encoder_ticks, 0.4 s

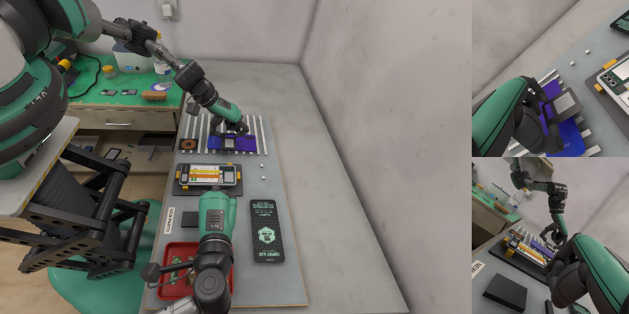R joints 25 40 -28 97 117 -66 -80, 433 -71 70, -1 64 -77, 1 77 64, 0, tips 21 44 80, 18 47 124, 6 44 74, -10 40 66, -22 39 60. L joints 44 55 -53 125 28 -76 60, 475 165 57, 1 0 -100, -100 1 -1, 25, tips 16 -19 106, 16 -75 108, 6 -44 68, -10 -41 60, -22 -41 54. Torso joints 218. Base. Camera 457 -335 538, 6 65 -75, 100 -2 6
2333,2509,1732,3154,3380,1299,1135,0,21,44,80,18,47,124,6,44,74,-10,40,66,-22,39,60,2546,2673,1442,3470,2366,1178,2728,25,16,-19,106,16,-75,108,6,-44,68,-10,-41,60,-22,-41,54,218,0,0,2048

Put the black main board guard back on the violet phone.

2333,2509,1732,3154,3381,1299,1135,0,22,44,81,18,48,125,6,43,74,-10,40,66,-22,39,60,2596,2467,1363,3413,2263,1045,2783,10,16,-23,106,16,-71,106,6,-44,68,-10,-41,60,-21,-41,54,218,0,0,2048
